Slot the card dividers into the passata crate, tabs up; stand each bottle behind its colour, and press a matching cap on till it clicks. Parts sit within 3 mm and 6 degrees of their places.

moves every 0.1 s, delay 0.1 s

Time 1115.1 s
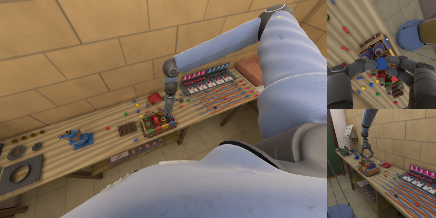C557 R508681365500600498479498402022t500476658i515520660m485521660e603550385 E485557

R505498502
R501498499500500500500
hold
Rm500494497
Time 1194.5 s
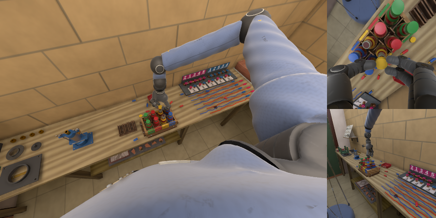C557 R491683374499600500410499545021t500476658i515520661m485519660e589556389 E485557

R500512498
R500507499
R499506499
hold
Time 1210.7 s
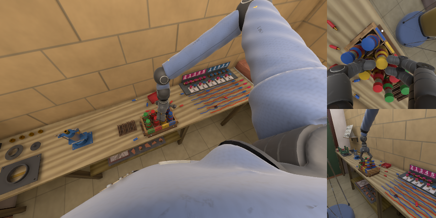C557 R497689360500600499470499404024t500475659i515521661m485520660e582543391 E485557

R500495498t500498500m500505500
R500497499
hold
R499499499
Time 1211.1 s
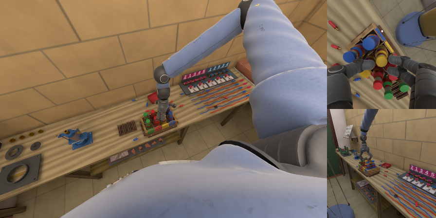C557 R497687360500600499470499404031t500472659i515526661m485525660e582542391 E485557

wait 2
R499499498t500507500i500495500m500496500
R499499497501500500500i500494500m500495500
Rt500506500m500495500
Rt500503500i500494500m500495500
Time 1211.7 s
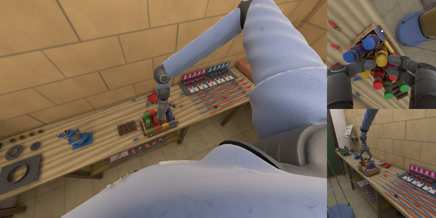C557 R497687360500600500470500404024t500477659i515523661m485523660e582542391 E485557

Rt500502500i500494500m500495500
Rt500502500i500494500m500495500
Rt500503500i500494500m500495500
Rt500504500i500494500m500495500
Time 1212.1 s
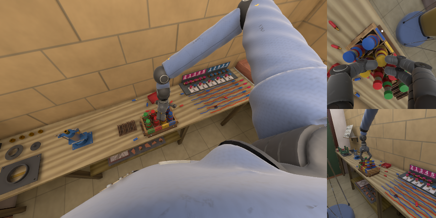C557 R497687360500600500470500404015t500480659i515516661m485518660e582542391 E485557

R500500498t500504500i500494500m500495500
Rt500504500i500494500m500495500
Rt500504500m500495500
Rt500505500m500495500
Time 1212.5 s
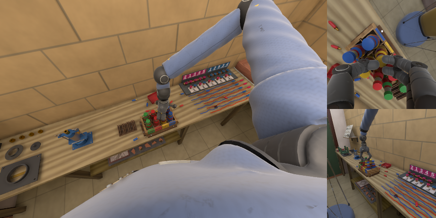C557 R497688360500600500470500404004t500484659i515509661m485512660e582542391 E485557

R499499499t500505499i500499499
Rt500505499
Rt500502498i500497498m500498498
R499500499t500505496i500495497m500495497
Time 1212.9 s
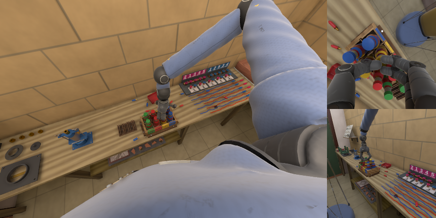C557 R497688360500600500470500404000t500490658i515507660m485507660e582542391 E485557

R499501499t500508494i500492495m500491495
R499501498t500509494i500492495
R499502498t500505497i500496498m500496498
R499503499t500501500i500499500m500499500
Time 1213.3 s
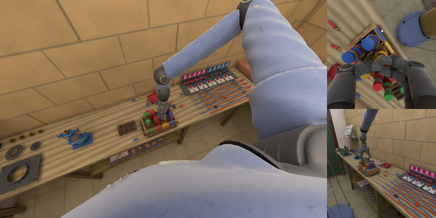C557 R497689360500600500470500404000t500493656i515503658m485503658e582543391 E485557

R500504499t500498502i500502502m500502502
R500506499t500502500i500499500m500499500
R500509499t500506497i500495498m500495498
R500511499t500508496i500494497m500494497
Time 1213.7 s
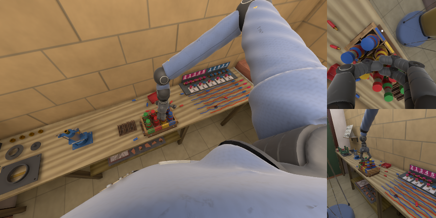C557 R497689360500600500470500404000t500492656i515503657m485504657e582544392 E485557

R500512499
R500513499e505518500
Re505517500
hold
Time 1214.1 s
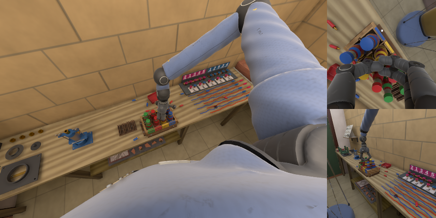C557 R497690361500600500470500404000t500493654i515502655m485503655e582545392 E485557

R501509500e504513500
R501505499e509515499
R501501499e508510499
R500499499e506504499
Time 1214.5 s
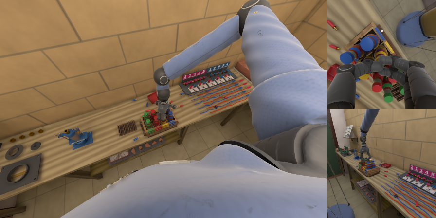C557 R497690360500600500470500404000t500494654i515503656m485503656e584548391 E485557

R500499499
hold
hold
R499500499
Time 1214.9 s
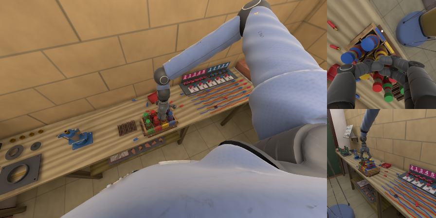C557 R497689360500600500470500404000t500494656i515503657m485503657e585549391 E485557

R499499499
R499494499
R499486499i500495498
R499475499t500505497m500495498
R499469498i500496498m500496498
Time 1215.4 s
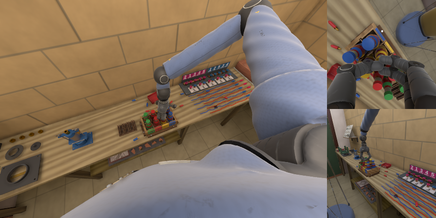C557 R497687360500600500470500404000t500494656i515503658m485503658e585547390 E485557

R499474498i500496498
R499483499t500505497e502488498
R499492499m500496498
Rt500504498i500497499m500497499
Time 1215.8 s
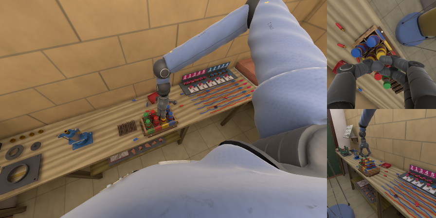C557 R497677360500600500470500404000t500493656i515503658m485503658e587540390 E485557

Rt500501500i500499500m500499500
Rt500498501i500502501m500502501
Rt500497501i500503501m500503501
hold
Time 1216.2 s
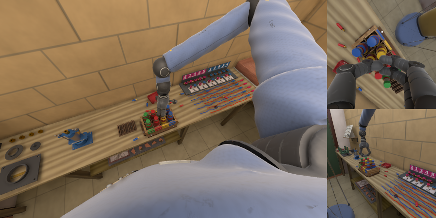C557 R497676360500600500470500404000t500492657i515504659m485505659e587539390 E485557

Rt500499500i500501500m500501500
Rt500502499i500499499m500498499
Rt500506496i500495497m500495497
R499499498t500511494i500491495m500491495
Rt500508495i500493496m500493496
Rt500503499i500497499m500497499
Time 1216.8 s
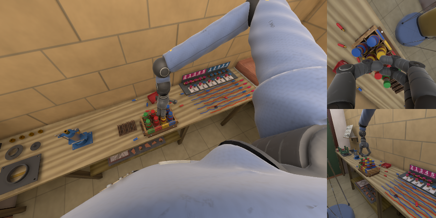C557 R497676360500600500470500404000t500493656i515504658m485504658e587539390 E485557

Rt500498501i500501501m500501501
Rt500497501i500502501m500502501
Rt500497501i500502501m500502501
Rt500494505i500509507m500507504
Rt500471519i500528520m500528520
Rt500444523i500550523m500550523
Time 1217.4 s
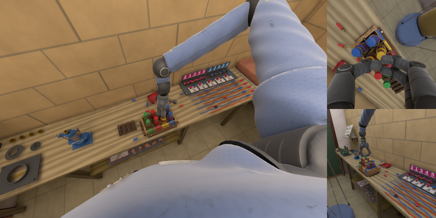C557 R497676360500600500470500404000t500488660i515510663m485509662e587539390 E485557

Rt500431514i500565514m500566515
Rt500448502i500551502m500552502
Ri500531495m500532496
Rt500488496i500519494m500519495
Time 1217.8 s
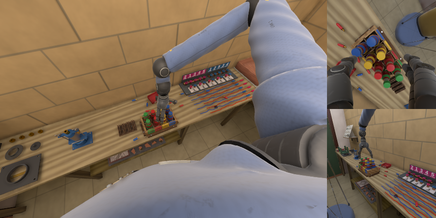C557 R497676360500600500470500404137t500417679i515576682m485576682e587539390 E485557

Rt500494498i500511497
Rt500498499
Rt500499500
Rt500503500i500497500m500497500
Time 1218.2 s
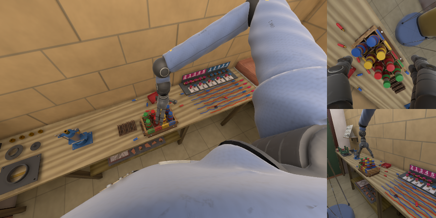C557 R497676360500600500470500404152t500409677i515590678m485590678e587539390 E485557

R499494499t500511500i500488500m500488500
R499488499
R502482499t500510499i500490499m500490499
R505479500t500507499i500490499m500490499
R513488504500498500500t500506500i500489500m500489500
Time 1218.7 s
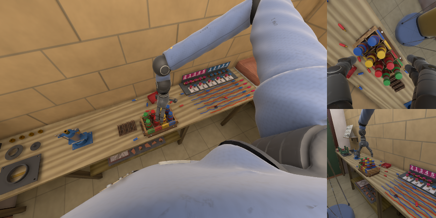C557 R497672360500600500470500404134t500421677i515578678m485577678e588536389 E485557

R521503508500496499500t500506500i500488500m500488500e525500493
R524514509500496499500t500507500i500488500m500488500e525507493
R522517508500496500500t500507500i500488500m500488500e525511492
R516514505500497500500t500507500i500488500m500488500
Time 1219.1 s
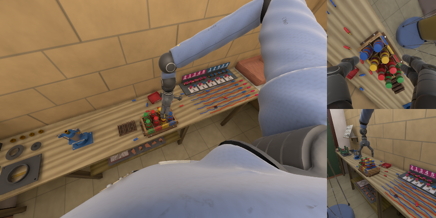C557 R505673363501600500475500403112t500429677i515564678m485563678e597536387 E485557

R510507503t500508500i500488500m500488500
R504502500t500509500i500488500m500488500
Rt500509500i500488500m500488500
Rt500510500i500488500m500488500
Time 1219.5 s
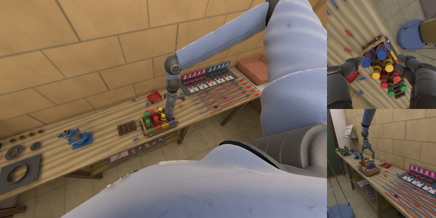C557 R510676365500600499477500403088t500439677i515549678m485549678e602538385 E485557

Rt500509500i500488500m500488500
Rt500510500i500488500m500488500
Rt500511500i500495500m500495500
Rt500512500i500495500m500495500
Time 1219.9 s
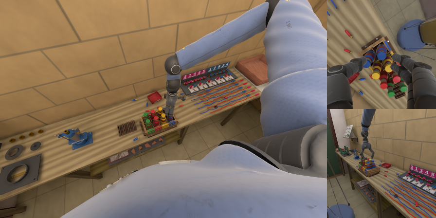C557 R510676365500600500477500403063t500450677i515535678m485535678e602538385 E485557

Rt500512500i500497500m500497500
Rt500512500i500497500
Rt500504499i500495499m500495499
Rt500503500i500499500m500499500
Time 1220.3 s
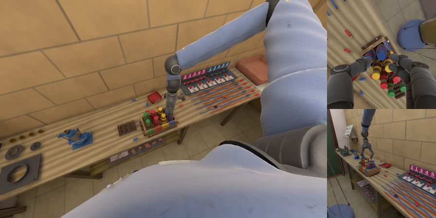C557 R510676365500600500477500403044t500464677i515530678m485530678e602538385 E485557

Rt500505498i500496499m500497499
Rt500512497i500493498m500493498
Rt500502500i500501500m500501500
Rm500503501
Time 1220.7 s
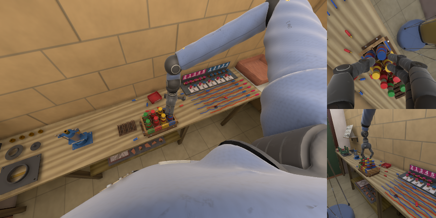C557 R510676365500600500477500403029t500474675i515525677m485525677e602538385 E485557

Rt500495502
hold
R499499499
R499503499
R499507499
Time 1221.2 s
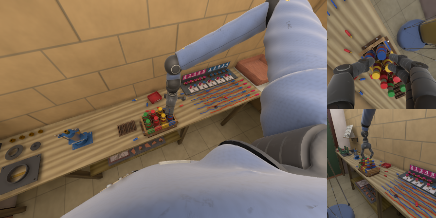C557 R510676365500600500477500403037t500469677i515529678m485529678e602538385 E485557

R499513499
R499518499
R500519499
R500515499
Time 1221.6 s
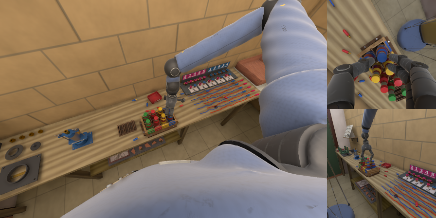C557 R510682365501600500477500403037t500469677i515529678m485529678e601542386 E485557

R500511498e501508500
R499508498e500505500
R499504499
hold
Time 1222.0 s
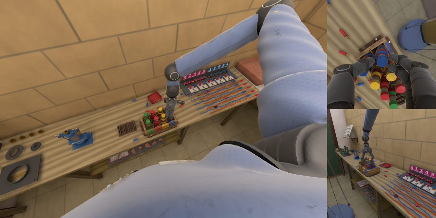C557 R510688365501600500477500403037t500469677i515529678m485529678e600546386 E485557

hold
hold
Rt500503500i500498500m500497500
Rt500505500i500496500m500495500
Rt500505500
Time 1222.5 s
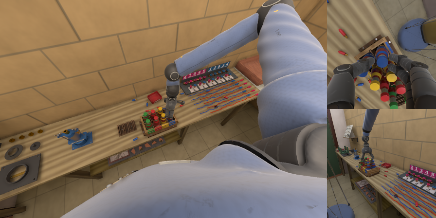C557 R510688365500600500477500403035t500471677i515528678m485528678e600545386 E485557

Rt500505500i500496500m500495500
Rt500505500i500496500m500495500
Rt500505500i500496500m500495500
Rt500500499i500496501m500495500
Rt500503499i500499500m500498499
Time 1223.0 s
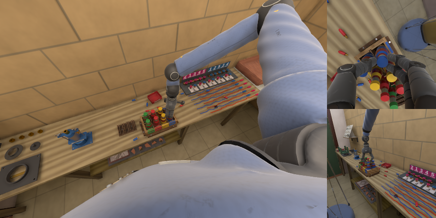C557 R510688365500600500477500403024t500476677i515523678m485522678e600545386 E485557

Rt500508497i500496498m500495498
Rt500514495i500493497m500492497
Rt500515495i500491497m500490497
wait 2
R499492498t500515494i500489496m500488495
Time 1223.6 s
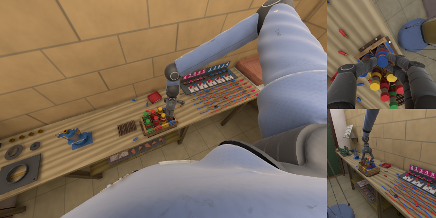C557 R510688365500600500477500403021t500479676i515522678m485521678e600545386 E485557

R499483499500499500500t500518493i500487495m500485494
R499469500i500486495
R500458500499500500500e511472494
R501455500499500500500m500485495e514471492
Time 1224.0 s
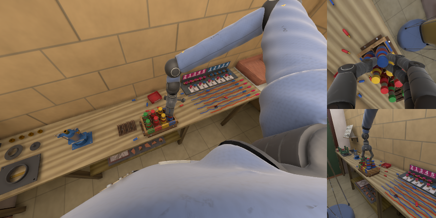C557 R510679365500600500478500402020t500479676i515522677m485521678e602541385 E485557

R500459501499499500500e513475492
R500470500e508483494
R499480501499500500500e507488495
R499491500e505495497
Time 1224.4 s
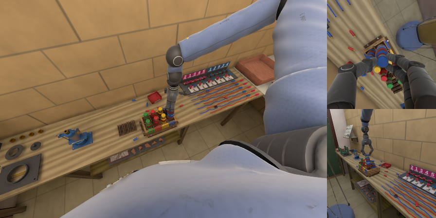C557 R511665366500600498479498402020t500479676i515522677m485521678e605531383 E485557

R499496499
hold
hold
hold
